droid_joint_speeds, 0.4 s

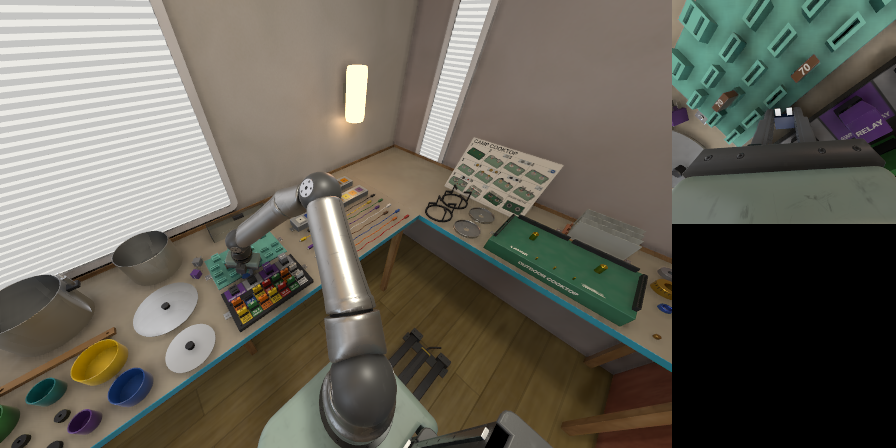R joints 31 62 47 99 -71 38 91, 622 32 21, 22 5 -97, -61 -78 -18, 27. Torso joints 535. Base. Camera -4 97 772, 56 -47 -68, -65 -76 0

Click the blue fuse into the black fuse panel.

[0.04, -0.08, 0.07, 0.02, 0.11, 0.07, -0.08, 1.00, 0.000, 0.000, 0.000, 0.000]
